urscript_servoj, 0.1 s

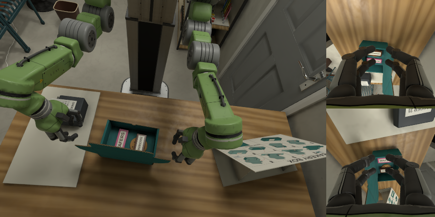R joints 8 22 71 23 81 -157 -106, 599 -222 1035, 0 21 -98, -99 15 3, 23, tips 18 -20 147, 18 19 146, -18 19 147, -18 -20 146. L joints 1 37 56 19 75 -151 -115, 638 159 1042, -4 -19 -98, 100 -3 -3, 23, tips 18 20 146, 18 -20 146, -18 -20 147, -18 20 146. Torso joints 712. Base. Camera 780 26 1637, -44 10 -89, -5 99 13
servoj([0.1466, 0.3760, 1.2419, 0.3965, 1.4176, -2.7447, -1.8446]) # right
rq_move(208) # right
set_thumb([0.018, -0.020, 0.147]) # right
set_index([0.018, 0.019, 0.146]) # right
set_middle([-0.018, 0.019, 0.147]) # right
set_ring([-0.018, -0.020, 0.146]) # right
servoj([0.0168, 0.6487, 0.9777, 0.3300, 1.3003, -2.6337, -2.0087]) # left
rq_move(208) # left
set_thumb([0.018, 0.020, 0.146]) # left
set_index([0.018, -0.020, 0.146]) # left
set_middle([-0.018, -0.020, 0.147]) # left
set_ring([-0.018, 0.020, 0.146]) # left
set_torso([0.712])
set_base([0.000, 0.000, 0.0000])

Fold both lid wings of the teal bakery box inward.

servoj([0.1399, 0.5855, 1.0801, 0.2933, 1.3030, -2.6087, -2.0267]) # right
rq_move(206) # right
set_index([0.018, 0.020, 0.147]) # right
set_middle([-0.018, 0.020, 0.147]) # right
set_ring([-0.018, -0.020, 0.147]) # right
servoj([-0.0055, 0.8362, 0.7434, 0.3421, 1.2331, -2.5410, -2.1289]) # left
rq_move(207) # left
set_index([0.018, -0.020, 0.147]) # left
set_torso([0.711])
set_base([0.000, 0.000, -0.0001])
